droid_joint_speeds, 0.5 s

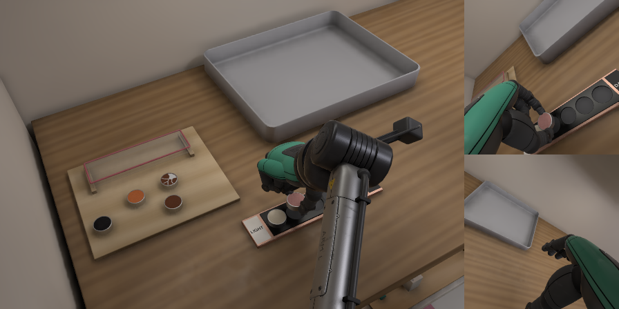R joints 152 18 -86 93 -82 96 -104, 464 44 1122, 0 0 -100, 100 0 0, 96, tips 15 -12 123, 21 106 124, 4 106 125, -13 107 122, -28 104 102. L joints -34 77 58 133 63 -73 43, 467 367 842, -1 1 -100, -99 -16 0, 13, tips 15 -28 124, 15 -67 125, 7 -45 62, -10 -43 56, -22 -42 51. Torso joints 119. Base. Camera 96 556 1360, 68 -17 -71, -29 -96 -4

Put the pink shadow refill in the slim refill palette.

[0.00, 0.00, 0.00, 0.00, 0.00, 0.00, 0.00, 0.00, 0.000, 0.000, 0.000, 0.000, 0.000, 0.000, 0.000, 0.000, 0.000, 0.000, 0.000, 0.000, 0.000, 0.000, 0.000, -0.04, -0.02, -0.07, 0.01, -0.08, 0.07, 0.02, 1.00, 0.000, 0.000, 0.000, 0.000, 0.000, 0.000, 0.000, 0.000, 0.000, 0.000, 0.000, 0.000, 0.000, 0.000, 0.000, 0.000, 0.000, 0.000, 0.000]
